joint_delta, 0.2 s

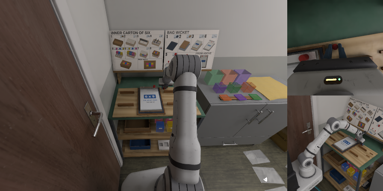R joints 14 42 86 1 25 -3, 750 -168 31, 43 -10 -90, -21 -98 1, 19. Torso joints 389. Base. Camera 7 136 628, 74 -12 -66, -16 -99 0

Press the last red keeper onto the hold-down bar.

R500500500500500500481 B500500500
